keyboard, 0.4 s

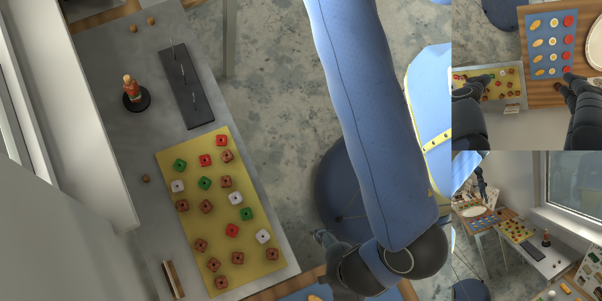R 213 1031 37, 0 100 0, 22 0 -97, 142, tips 0 -83 177, 15 81 179, -15 81 179. Base. Camera 1342, 0 96 28, 100 0 0

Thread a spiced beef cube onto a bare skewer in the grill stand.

> a39 f15 w29 q16 x27 thumb 0 8 0 index 0 -15 0 middle 0 -15 0
